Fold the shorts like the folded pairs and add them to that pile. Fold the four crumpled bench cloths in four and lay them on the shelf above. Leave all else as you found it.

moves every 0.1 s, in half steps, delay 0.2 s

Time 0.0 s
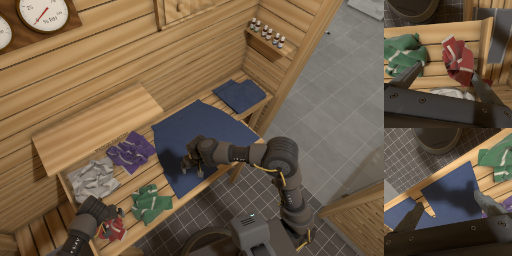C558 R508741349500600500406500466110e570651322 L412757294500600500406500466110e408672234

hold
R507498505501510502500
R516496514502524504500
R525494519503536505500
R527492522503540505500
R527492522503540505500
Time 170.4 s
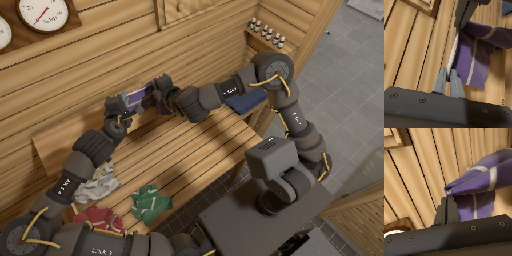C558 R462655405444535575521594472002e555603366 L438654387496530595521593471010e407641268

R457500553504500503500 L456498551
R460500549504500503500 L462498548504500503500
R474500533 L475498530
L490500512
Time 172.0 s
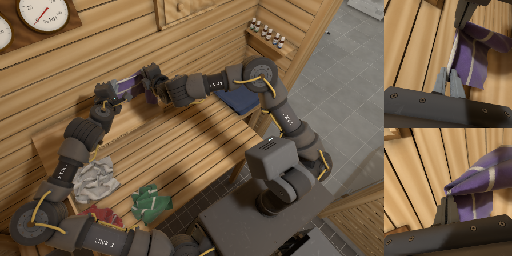C558 R451655418443531576519595475002e549612371 L428653400496526596518595475010e407644276

hold
hold
hold
hold
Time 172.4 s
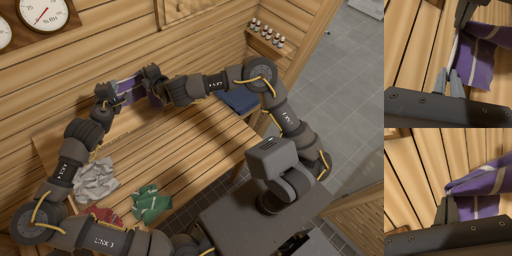C558 R451655418443532576519595475002e549612371 L427653400496526596518595475010e407644276

hold
hold
R500500500501500502500
hold
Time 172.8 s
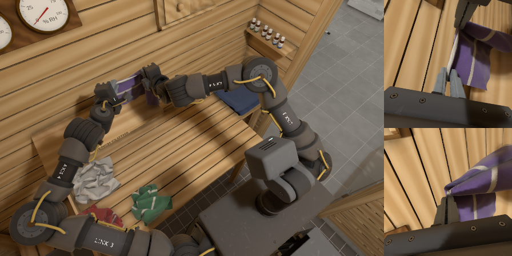C558 R451655418443532576519595475002e549612371 L427653400496526596518595475010e407644276

hold
hold
hold
hold
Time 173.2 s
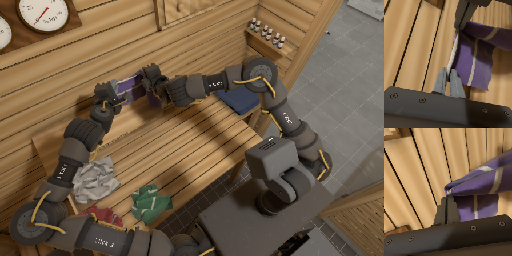C558 R451655418443531576518595475002e549612372 L427653400496526596518595475010e407644276

hold
hold
hold
hold
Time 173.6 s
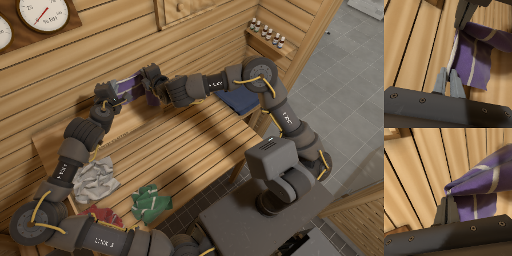C558 R451655418443531576518595475002e549612372 L427653400496526596518595475010e407644276

hold
hold
hold
hold
